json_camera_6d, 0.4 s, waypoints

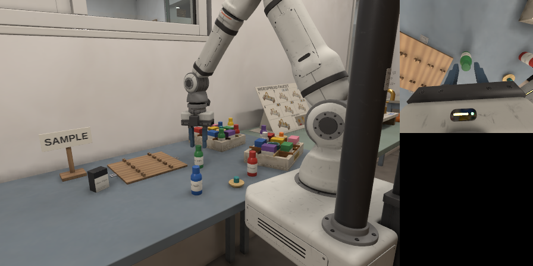R -5 41 935, 3 97 25, 95 5 -32, 37. Base. Camera 368, -3 -97 -25
{"arm": {"position": [-0.005, 0.041, 0.935], "rotation": [0.324, -0.244, 0.914, 0.945, 0.050, -0.322], "gripper": 0.037}, "base": [0.000, 0.000, 0.000]}

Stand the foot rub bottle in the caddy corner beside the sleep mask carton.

{"arm": {"position": [-0.005, 0.052, 0.938], "rotation": [0.324, -0.245, 0.914, 0.945, 0.052, -0.322], "gripper": 0.000}, "base": [0.000, 0.000, 0.000]}
